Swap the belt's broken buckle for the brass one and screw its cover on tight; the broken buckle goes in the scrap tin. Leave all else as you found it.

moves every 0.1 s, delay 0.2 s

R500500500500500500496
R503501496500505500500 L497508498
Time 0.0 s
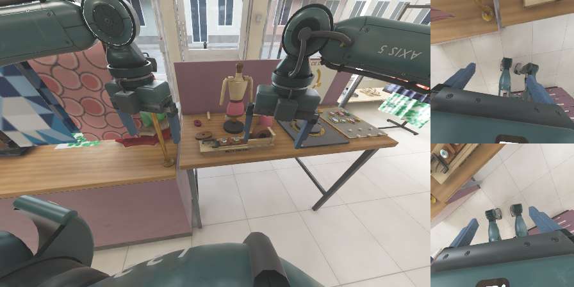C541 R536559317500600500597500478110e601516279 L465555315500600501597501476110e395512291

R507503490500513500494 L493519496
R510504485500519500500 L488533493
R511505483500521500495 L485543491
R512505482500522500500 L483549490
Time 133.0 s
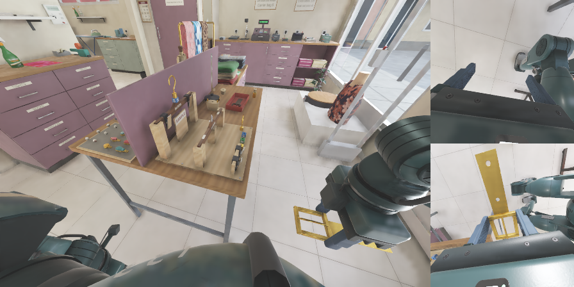C541 R560582277500600500477500403057e629517247 L426656265500600500597500476110e375546265

B500515500
B500517500
B500519500
B500521500
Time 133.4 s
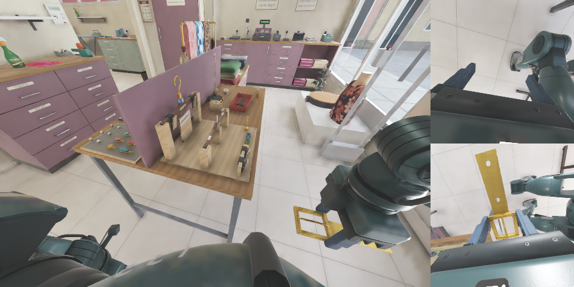C541 R560582277500600500477500403057e629517247 L426656265500600500597500476110e375546265

B500522500
B500524500
B500525500
B500527500
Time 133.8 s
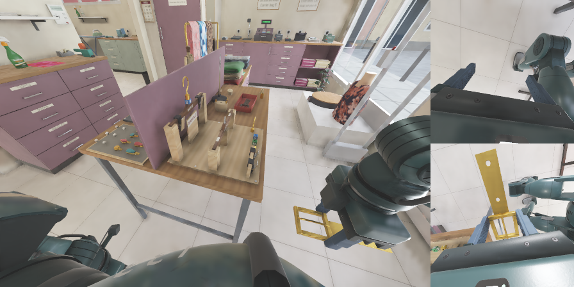C541 R560582277500600500477500403057e629517247 L427656265500600500597500476110e375546265

B500528500
B500529500
B500530500
B500531500
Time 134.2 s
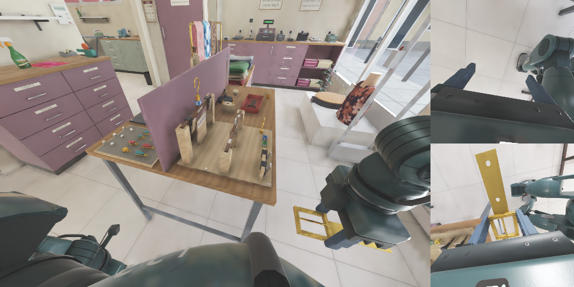C541 R560582277500600500477500403057e629517247 L426656265500600500597500476110e375546265

B500533500
B500534500
B500535500
B500535500
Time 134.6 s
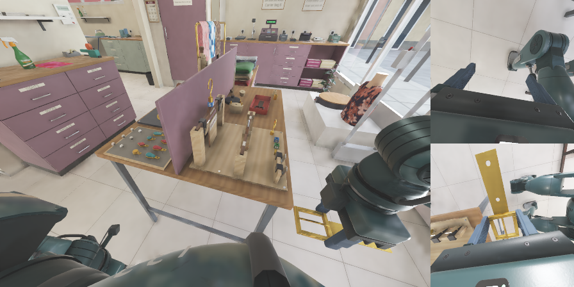C541 R560582277500600500477500403057e629517247 L426656265500600500597500476110e375546265

B500537500
B500538500
B500538500
B500538500
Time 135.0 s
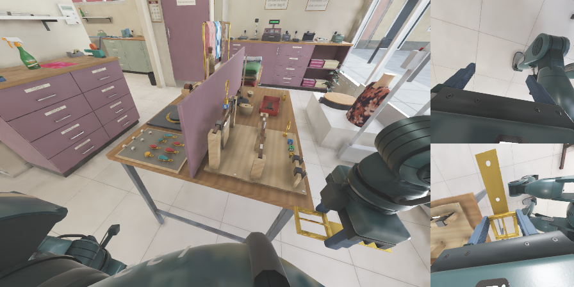C541 R560582277500600500477500403057e627517248 L426656265500600500597500476110e373546265

B499539500
B499541500
B500542500
B501541500
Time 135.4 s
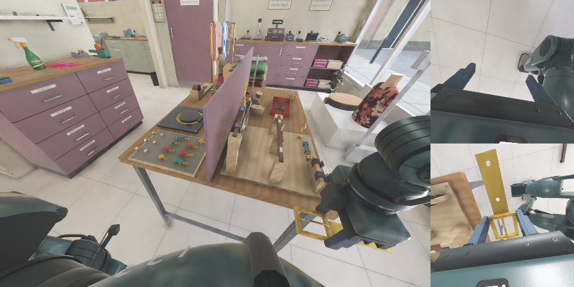C541 R560582277500600500477500403057e629517247 L426656265500600500597500476110e375546265

B500541500
B500542500
B500543501
B500542501
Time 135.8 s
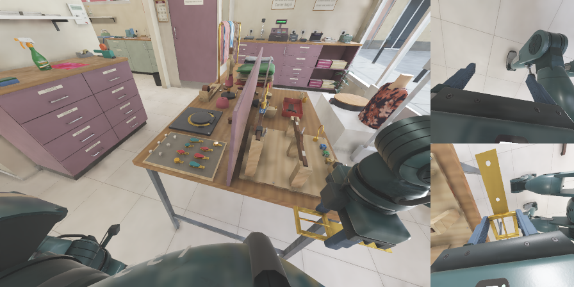C541 R560582277500600500477500403057e629517247 L426656265500600500597500476110e375546264

B500542500
B500542499
B500542500
B500542500
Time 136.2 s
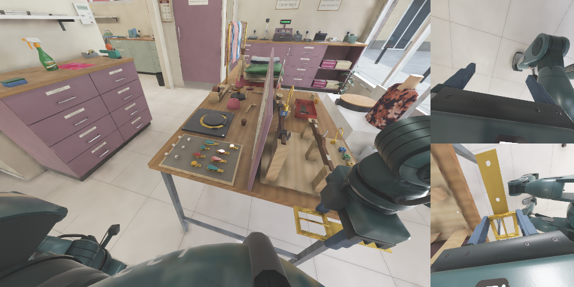C541 R560582277500600500477500403057e629517248 L426656265500600500597500476110e375546265

B500541500
B500541500
B500541500
B500540500
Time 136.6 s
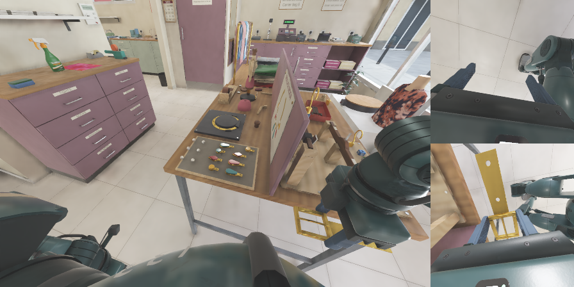C541 R560582277500600500477500403057e629517247 L427656265500600500597500476110e376546265

B500540500
B500539500
B500539500
B500538500
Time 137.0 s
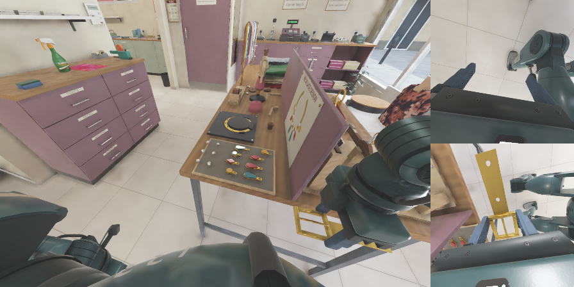C541 R560582277500600500477500403057e629517247 L426656265500600500597500476110e375546265

B500537500
B500536500
B500535500
B500535500
